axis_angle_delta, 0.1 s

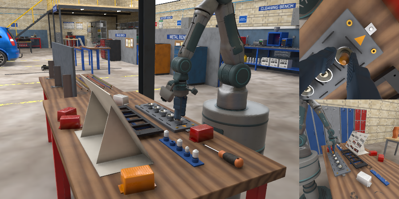R 356 -39 912, 3 1 -100, 90 44 3, 29. Base. Camera 1073 883 1301, -50 -83 -25, -86 51 1

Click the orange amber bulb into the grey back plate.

position: 0.0 0.0 0.3; gripper: 3.4
base: 0.0 0.0 0.0
